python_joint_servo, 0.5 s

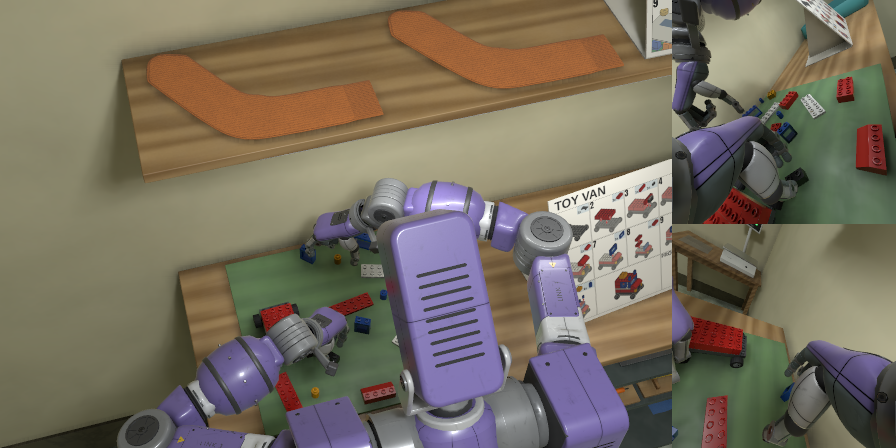R joints 118 23 -89 83 87 -52 -1, 588 43 892, 0 0 -100, 50 87 0, 50, tips 15 2 124, 15 91 125, 6 43 74, -10 40 66. L joints 85 59 -67 135 53 -61 28, 414 95 835, 1 -1 -100, -69 73 -2, 26, tips 15 -25 124, 24 -67 125, 6 -67 125, -10 -40 66. Torso joints 347. Base. Camera -371 313 2361, 57 -16 -81, -28 -96 0
right.servo_j([2.064, 0.405, -1.546, 1.443, 1.521, -0.916, -0.015])
right.gripper.move(0.050)
right.move_thumb(0.015, 0.002, 0.124)
right.move_index(0.015, 0.091, 0.125)
right.move_middle(0.006, 0.043, 0.074)
right.move_ring(-0.010, 0.040, 0.066)
left.servo_j([1.481, 1.037, -1.172, 2.362, 0.929, -1.068, 0.489])
left.gripper.move(0.026)
left.move_thumb(0.015, -0.025, 0.124)
left.move_index(0.024, -0.067, 0.125)
left.move_middle(0.006, -0.067, 0.125)
left.move_ring(-0.010, -0.040, 0.066)
torso.move(0.347)
base.move(0.000, 0.000, 0.000)

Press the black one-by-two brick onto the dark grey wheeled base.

right.move_ring(-0.010, 0.041, 0.065)
left.servo_j([1.420, 1.029, -1.196, 2.338, 0.848, -1.028, 0.496])
left.gripper.move(0.019)
left.move_thumb(0.015, -0.030, 0.124)
left.move_index(0.024, -0.062, 0.125)
left.move_middle(0.006, -0.062, 0.125)
